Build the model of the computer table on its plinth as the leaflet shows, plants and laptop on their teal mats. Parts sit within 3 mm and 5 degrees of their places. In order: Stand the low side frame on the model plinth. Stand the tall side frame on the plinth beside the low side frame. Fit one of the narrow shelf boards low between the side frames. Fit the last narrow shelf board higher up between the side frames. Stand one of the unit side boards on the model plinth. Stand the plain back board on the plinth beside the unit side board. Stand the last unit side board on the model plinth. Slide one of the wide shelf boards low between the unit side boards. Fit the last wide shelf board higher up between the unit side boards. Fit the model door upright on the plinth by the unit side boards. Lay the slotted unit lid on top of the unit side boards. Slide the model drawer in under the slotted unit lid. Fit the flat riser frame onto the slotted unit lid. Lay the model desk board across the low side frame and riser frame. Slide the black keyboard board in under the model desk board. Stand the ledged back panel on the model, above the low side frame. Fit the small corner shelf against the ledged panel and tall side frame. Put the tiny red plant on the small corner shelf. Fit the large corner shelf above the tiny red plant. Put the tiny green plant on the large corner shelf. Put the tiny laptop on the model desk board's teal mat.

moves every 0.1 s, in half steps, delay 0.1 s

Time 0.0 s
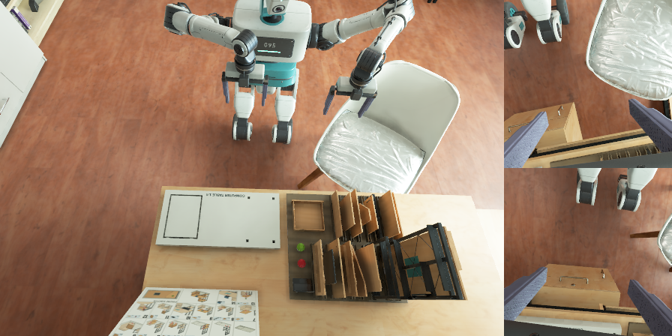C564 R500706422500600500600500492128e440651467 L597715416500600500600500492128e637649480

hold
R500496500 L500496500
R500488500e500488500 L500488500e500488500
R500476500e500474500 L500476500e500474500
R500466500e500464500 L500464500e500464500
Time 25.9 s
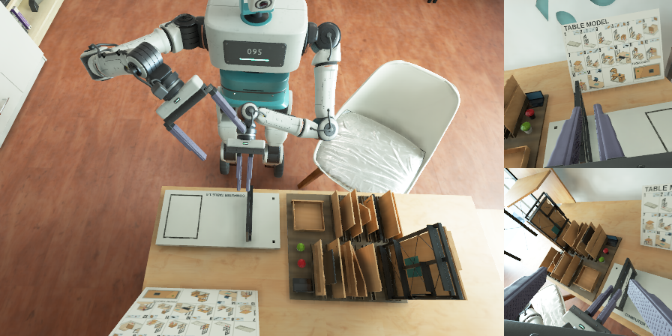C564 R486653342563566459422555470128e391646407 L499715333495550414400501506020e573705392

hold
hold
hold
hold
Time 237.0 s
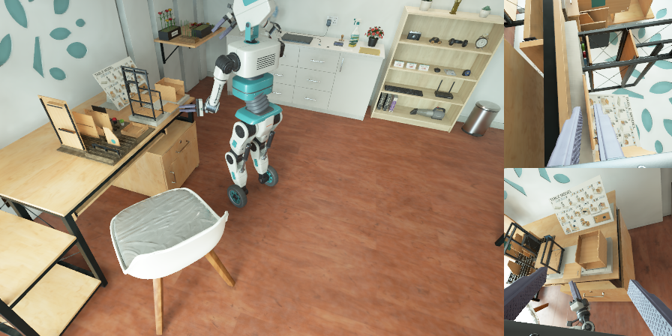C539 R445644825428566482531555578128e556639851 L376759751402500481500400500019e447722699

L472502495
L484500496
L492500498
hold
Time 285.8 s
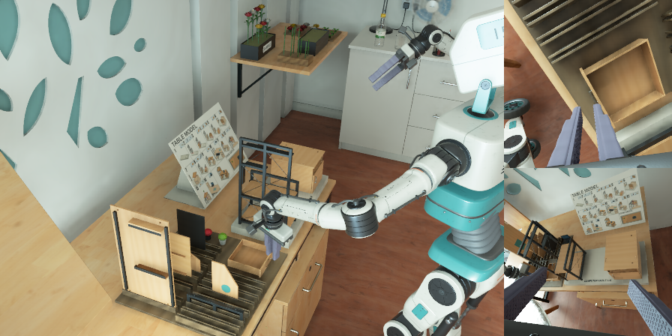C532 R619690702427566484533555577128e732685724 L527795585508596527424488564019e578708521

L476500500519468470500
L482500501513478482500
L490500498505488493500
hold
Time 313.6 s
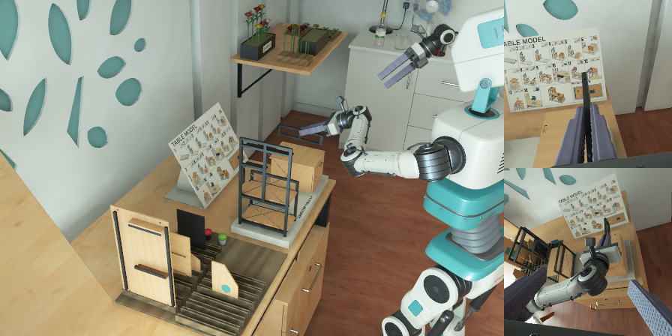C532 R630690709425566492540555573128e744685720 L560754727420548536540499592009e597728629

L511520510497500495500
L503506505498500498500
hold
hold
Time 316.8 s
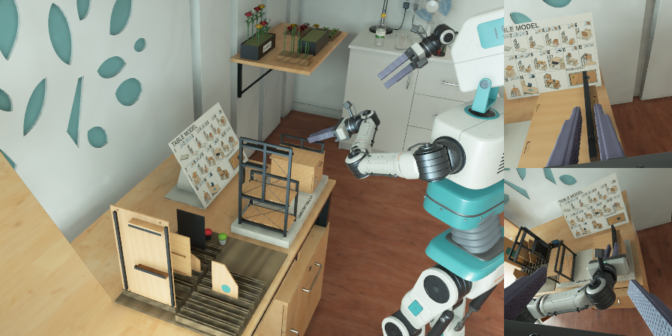C532 R630690709425566491540555573128e744685720 L571759725421551535541500591020e601731630

L543476446507506505500
L525488427513510508500
L508502408519514511500
L494512396522518514500
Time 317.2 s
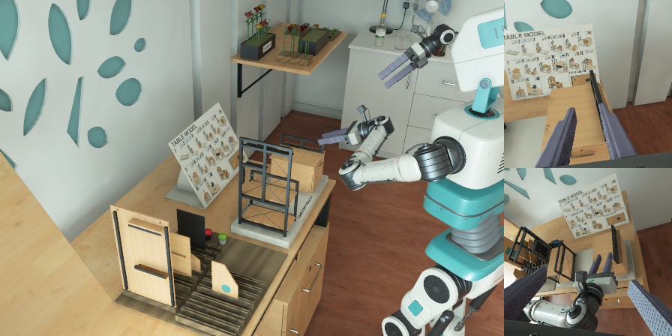C532 R630690709425566491540555573128e744685720 L579754711422543544547495588043e595737621

L483518388518520515500
L475518385512516516500
L467518386506512515500
L461520387500510516500e451470369
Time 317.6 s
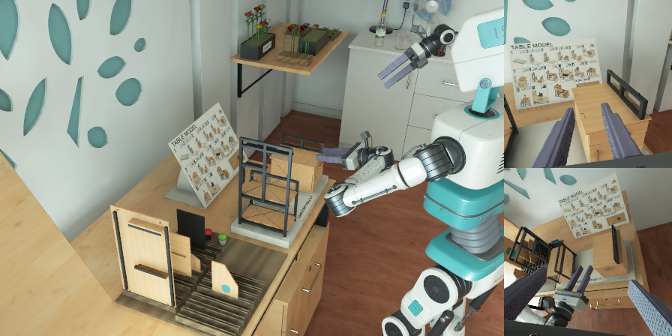C532 R630690709425566491540555573128e744685720 L575758686425529559559490580042e580743591

L458520388496510516500e458454376
L459518395494508513500
L467514412496506512500
L477510438497504510500
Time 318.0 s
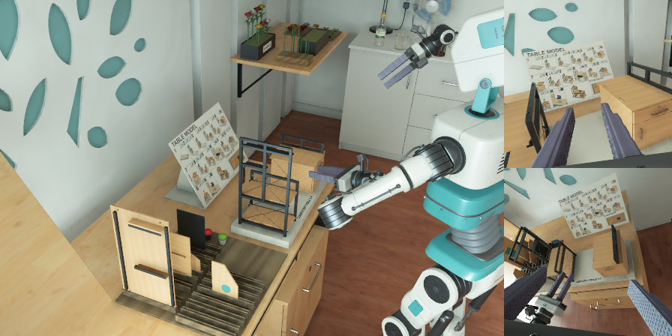C532 R630690709425566491540555573128e744685720 L567761665427523564566498576042e571734563

L487508464
L494504485
L498500498500500500500
hold
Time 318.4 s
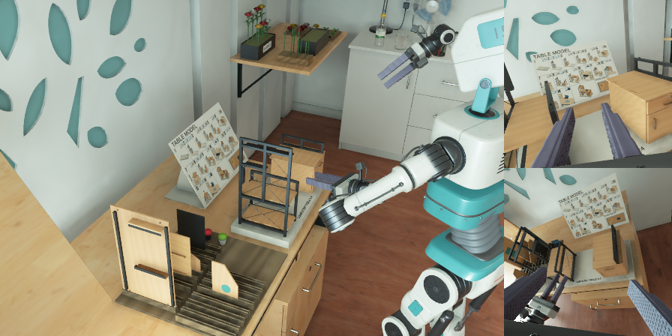C532 R630690709425566491540555573128e744685720 L564763655427521565567502574042e570729553

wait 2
B500500501
B500500508
B500500522
B500500537
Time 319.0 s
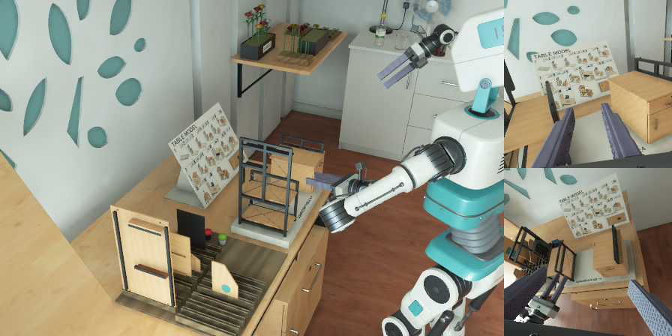C532 R630690709425566491540555574128e743685720 L564762655427521565567502574042e571728552

R496500497 L498502498 B500500550
B500500559
B500500566
L500500498 B500500568
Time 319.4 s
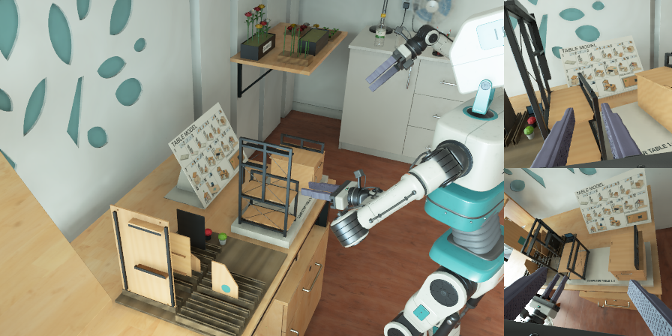C532 R613690698428566480528555579128e724685726 L557763635418521553555502584042e578728535

B500500567
R500500500 B500500563
B500500555
B500500544
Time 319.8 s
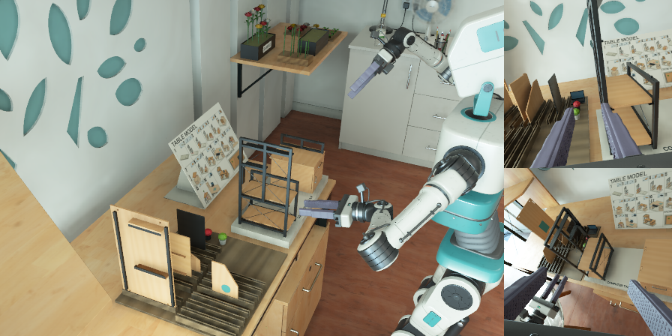C532 R594690679433566465511555583128e697685730 L552763605409521535537502593042e594728512

L500500502 B500500531
R502500502 B500500515
R503500505 L499498504 B504500504
B516500502
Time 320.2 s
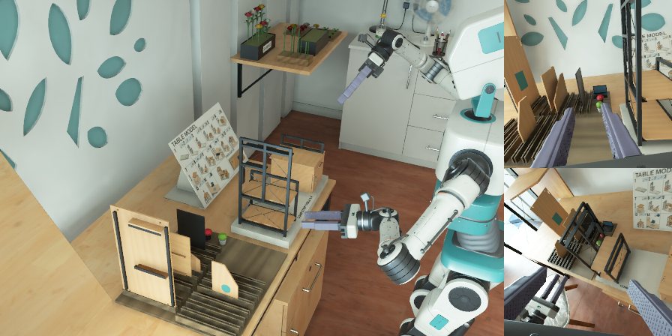C532 R587690669437566459503555584128e683685730 L552763592406521526527502596042e603728502

R498502502 B531500506
B544500510
B552501511
B555501512
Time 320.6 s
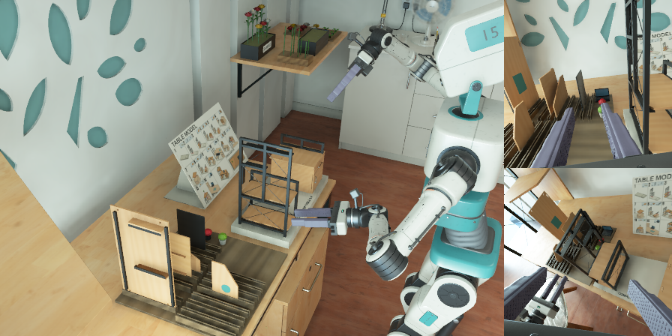C532 R575690673438566458502555584128e671685735 L541762595405521524525502597042e594728507

B554501512
B549500511
B539500508
B525500506
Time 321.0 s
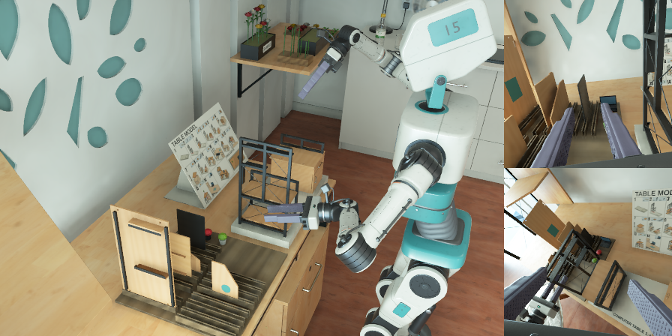C532 R550690679439566456499555584128e644685744 L519763600405521521522502598042e575728514

B510500503
hold
hold
hold
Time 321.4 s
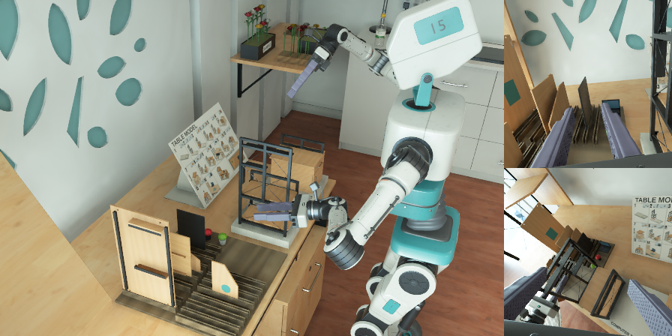C532 R543690680440566455498555584128e636685747 L513763601404521520521502598042e570728515

hold
hold
hold
L486500486500502500500
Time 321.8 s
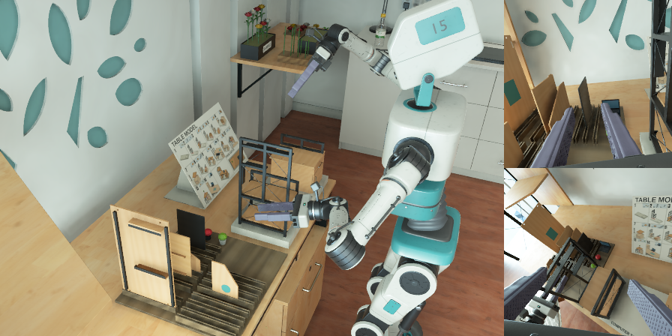C532 R544690680440566455498555584128e637685747 L514763601404521520521502598042e571728515

L469500467500506500500
L448498443500510500500
L430496427498512500500
L420496415498512498500
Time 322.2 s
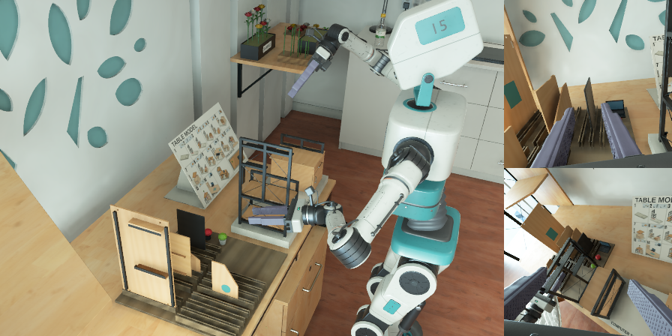C532 R544690680440566455498555584128e637685747 L509763596405521523524502597042e573720508

L417498410499512496500
L415500408497510491500
L415502406496508487500
L415502406496506483500
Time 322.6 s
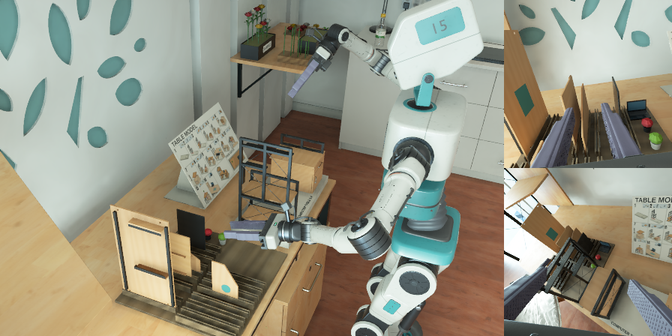C532 R544690680440566455498555584128e637685747 L488762574408524531533503594042e581704498

L415504406495504481500
L415504406495504481500
L417504406495504481500
L422504413497504481500
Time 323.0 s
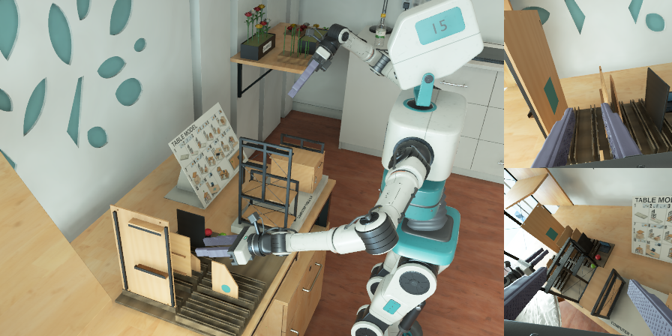C532 R544690680440566455498555584128e637685747 L469762552414537534537501593042e583699497

L429502420496502483500
L445506435496502487500
L465506454497500491500
L486506476
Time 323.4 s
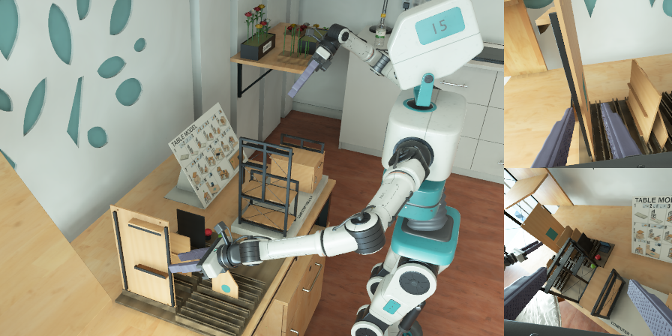C532 R544690680440566455498555584128e637685747 L454762537419547535539499592042e577703501

L495500493
L500500500498500500500
L500500500
hold
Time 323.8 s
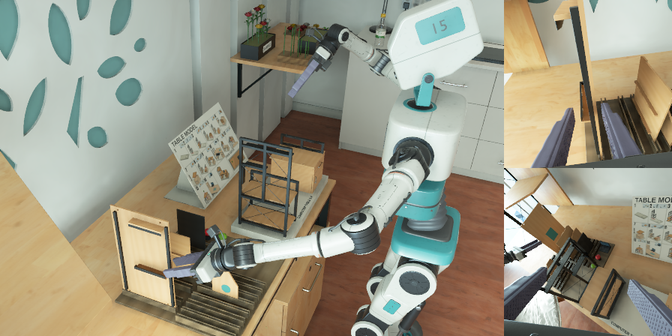C532 R544690680440566455498555584128e637685747 L451763533421550535540499592042e575704502

L498502500
L487508504
L476516511e475512520
L465524515
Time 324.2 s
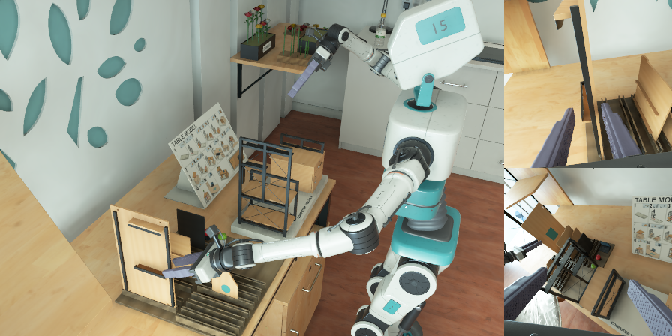C532 R544690680440566455498555584128e637685747 L450764533421550535540499592042e574705503

L459528516
L463528517
L470520514500498500500
L478512509
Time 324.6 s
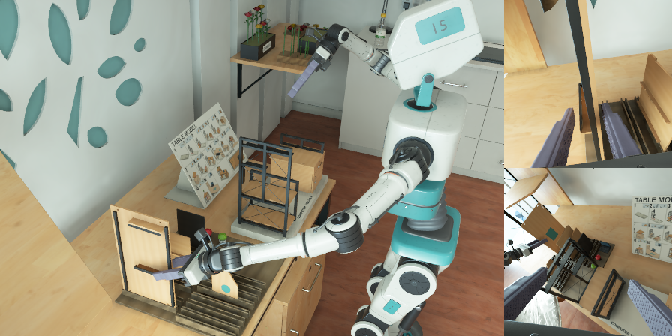C532 R544690680440566455498555584128e637685747 L443769536421550535540498592042e566710511

L487508504
hold
hold
L500500500500500500460
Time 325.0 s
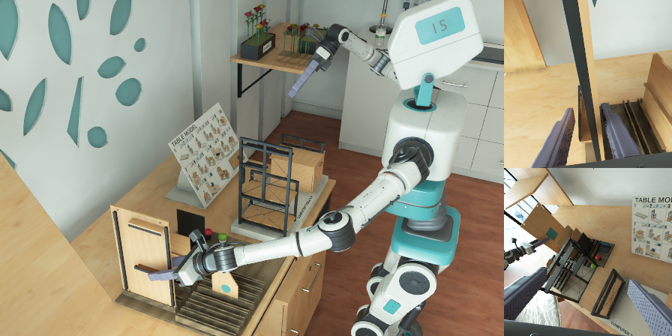C532 R544690680440566455498555584128e637685747 L439771538421550535539498592042e563713515

L500500500500500500460
L500500500500500500460
hold
L500500498500500500470
hold
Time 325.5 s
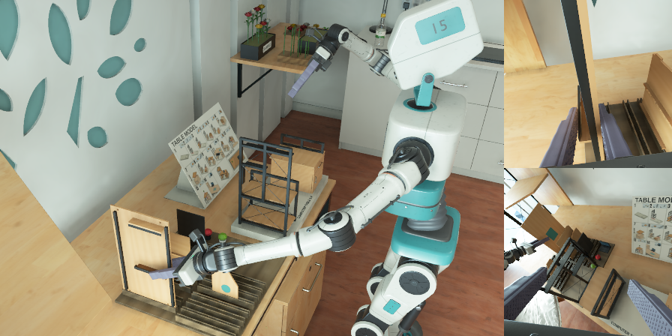C532 R544690680440566455498555584128e637685747 L439771538421550535539499592030e563713515

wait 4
L498466498
L498432498
L500408498
L502418500
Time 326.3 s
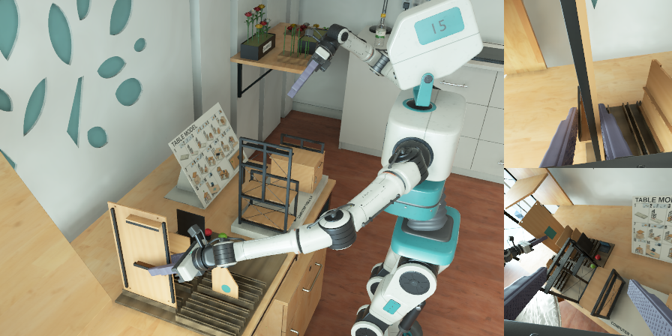C532 R543690680440566455498555584128e637685747 L438765538421551535540498592030e564708513

L502452502
hold
L500498502
hold
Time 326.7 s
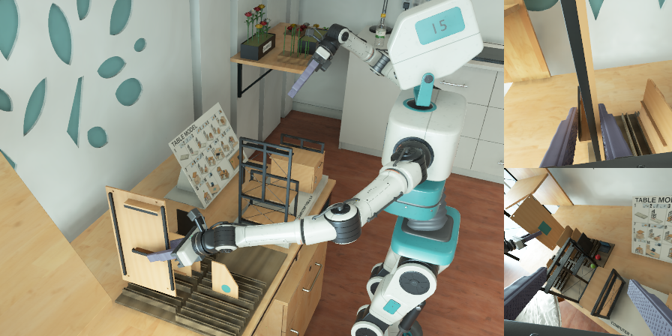C532 R544690680440566455498555584128e637685747 L439754537421551535539499592030e565703510

hold
hold
L502496502502500502500
hold
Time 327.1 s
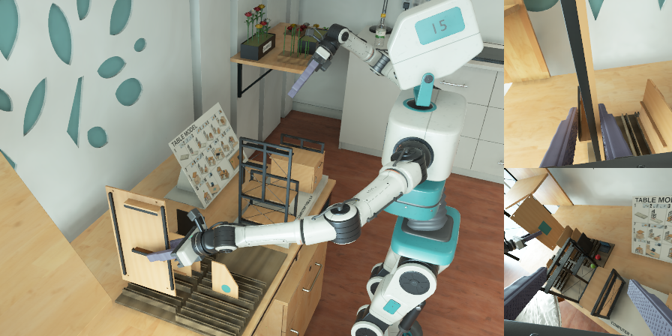C532 R544690680440566455498555584128e637685747 L439754538421551535539498592030e565703510

hold
L500496500
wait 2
B495500500
B483500499
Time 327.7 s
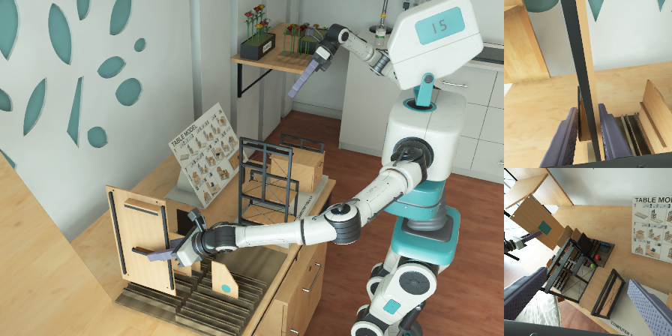C532 R544690680440566455498555584128e637685747 L439754538421550535539498592030e565703510

B468500498
B456500497
B450500496
B451500496
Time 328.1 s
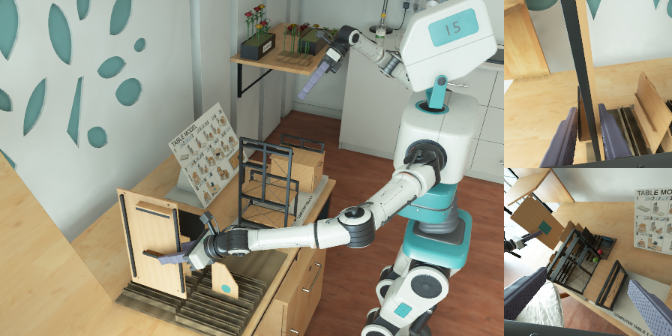C532 R555690676440566455498555584128e649685742 L450754534421550535540498592030e576703505

B459500497
B473500498
hold
hold
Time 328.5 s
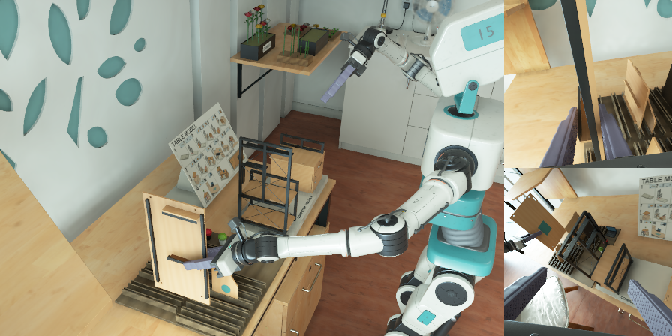C532 R574689669439566456499555584128e667685735 L467753528421550536541498591030e592703499

hold
hold
hold
hold
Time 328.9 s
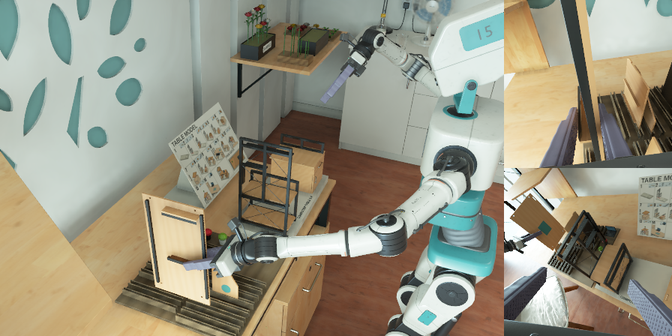C532 R573690670439566456499555584128e667685735 L465754529421550536541498591030e592703499

hold
hold
hold
L516484502502508502500
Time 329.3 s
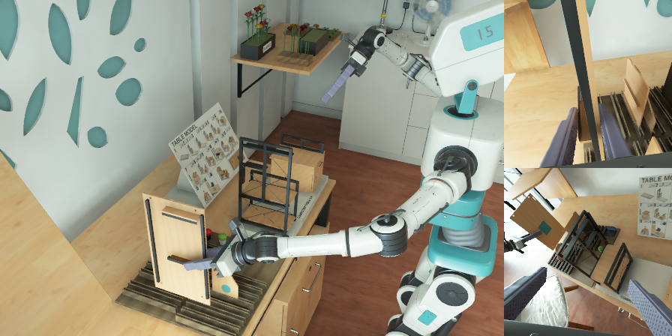C532 R573690670439566456499555584128e667685735 L466754529421550536541498591030e592703499

L532466505506518503500
L554444506510528502500
L571428511512538502500
L584420519511544506500
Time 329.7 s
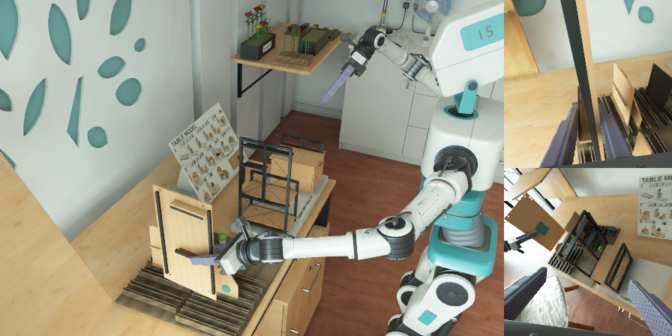C532 R573690670439566456499555584128e667685735 L473747530427548548552495585030e596701495

L591424526513548506500
L595446543515548506500
L594470559515548508500
L598492576515550508500
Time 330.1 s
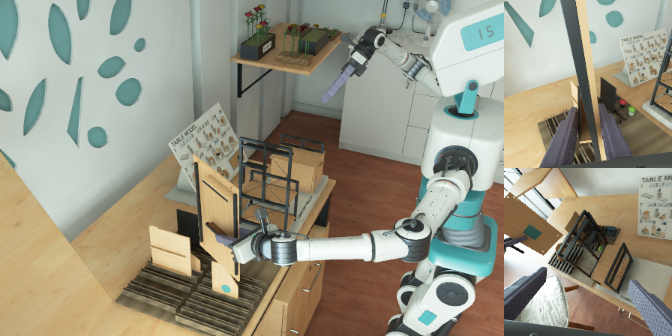C532 R573690670439566456499555584128e667685735 L492732536447540575579491561030e603698489

L600508586515550508500
L599514590515548510500
L600514588515550510500
L600514586515550508500
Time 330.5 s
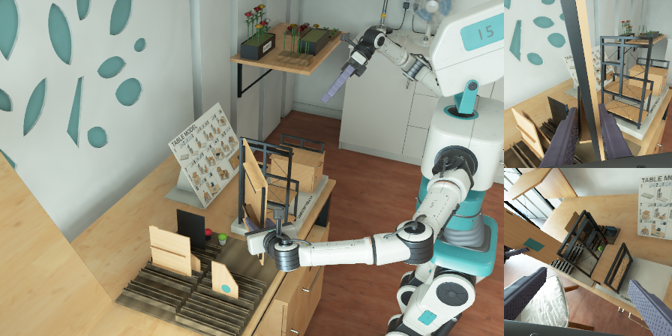C532 R573690670439566456499555584128e667685735 L514732554475528593596494527030e604700489

L600514586515548508500e477516517
L596512586515544506500
L588508586512536500500
L575504594508520489500
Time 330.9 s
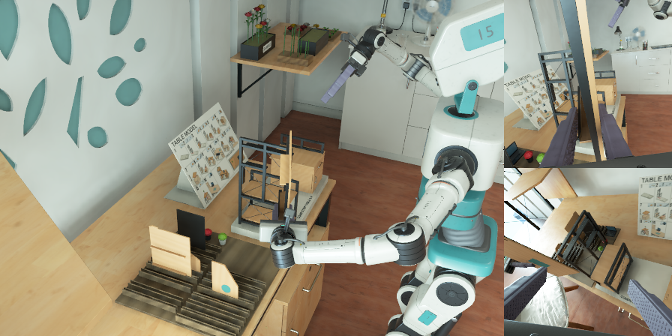C532 R573690670439566456499555584128e667685735 L535735573509517598600500491030e600703492

L557494602505502479500
L544486610501488468500
L535484615498480461500
L531482614496478459500
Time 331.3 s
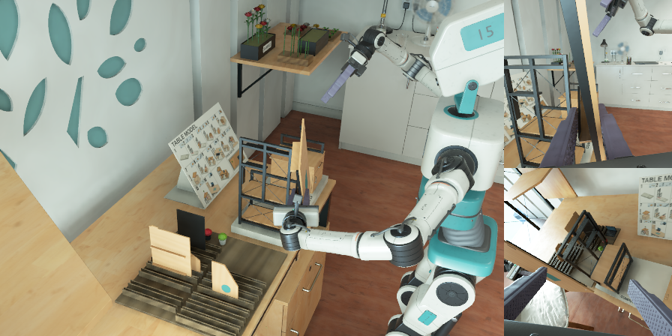C532 R573690670439566456499555584128e667685735 L548735592517512598598489484030e600705492

L529482614498476459500e486498510
L529482616498476459500e477504519
L531484614496476459500e467510531
L531484614496476459500e455506544
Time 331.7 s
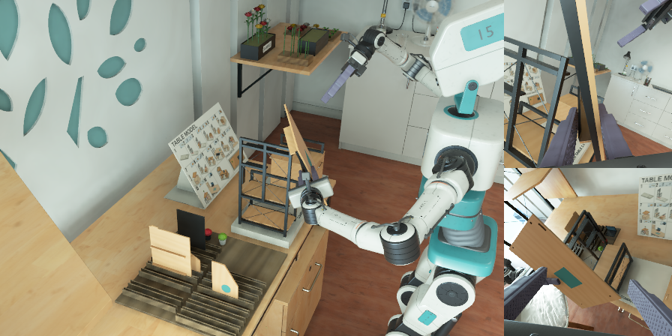C532 R573690670439566456499555584128e667685735 L556732621501512599589455504030e597705495

L529484614498478459500
L529482616498478459500
L529486614498476461500
L522500607504474462500
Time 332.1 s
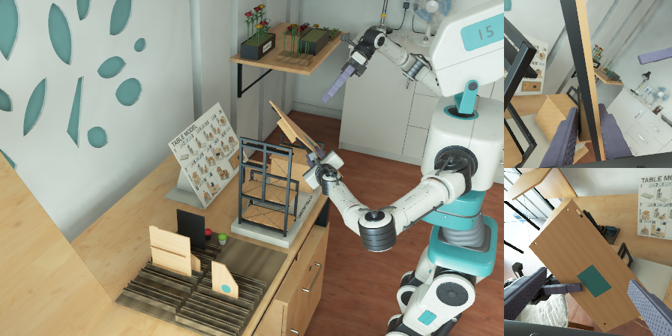C532 R573690670439566456499555584128e667685735 L563729647488517598569430520030e584704508

L513518601510474463500
L498538593520470465500
L485556585527466468500e520648596
L476570575531464468500
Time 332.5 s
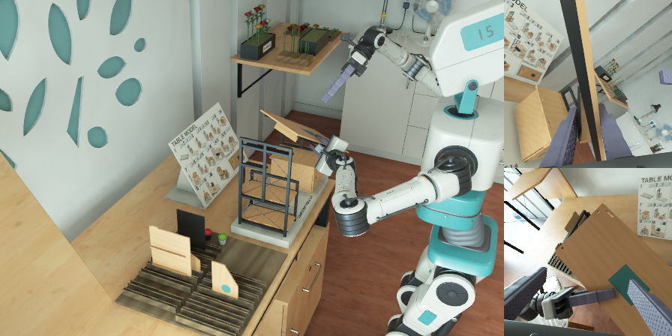C532 R573690670439566456499555584128e667685735 L566733670473516595541413526030e576716531

L475574573533464469500
L475574569533464471500
L476570561529468472500
L483556544521474479500
